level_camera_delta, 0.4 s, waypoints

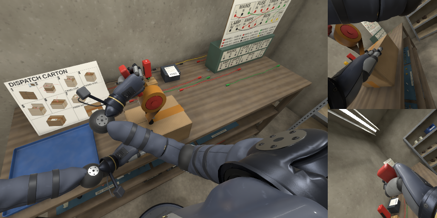R -118 300 452, -12 -5 99, 93 -36 9, 0, tips 10 57 101, 20 35 74, 5 35 73, -9 29 72, -15 23 78. L -106 623 257, 27 91 33, -59 42 -68, 32, tips 56 -104 74, 25 -146 94, 4 -157 98, -17 -147 95, -40 -125 84. Base. Head -31 50. Camera 709, 0 77 64, 100 0 0

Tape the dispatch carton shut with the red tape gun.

R451503479500500502500t506523475i500501496m501499497r498499494l507499494 L500508500496500502485t501500500i504503502m500504506r499504503l500500500 B500500500 E501500
